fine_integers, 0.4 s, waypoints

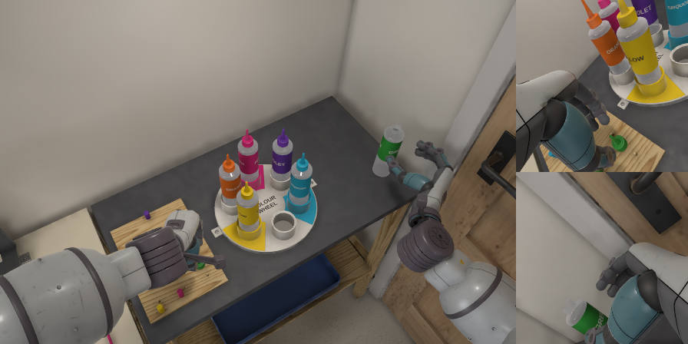R 697 -240 934, 96 21 -20, 21 -98 -1, 63, tips 21 16 153, 34 99 155, 9 99 155. L 571 292 882, -1 -1 -100, -99 12 1, 35, tips 22 -30 153, 33 -85 154, 9 -86 155. Base. Camera 129 215 1757, 58 -10 -81, -18 -98 -1
69708,-23979,93413,-23171,-2378,-18965,6251,2120,1646,15287,3402,9926,15458,884,9948,15475,57109,29175,88245,20735,-23394,58,3547,2183,-2982,15307,3309,-8523,15410,903,-8615,15456,0,0,0

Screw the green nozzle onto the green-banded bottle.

73819,-22973,92618,-23171,-2375,-18950,5462,2121,2146,15287,3402,9426,15458,884,9348,15475,57383,28726,83516,20706,-23432,56,2888,2184,-3483,15307,3409,-8224,15410,903,-8115,15456,4,-5,0
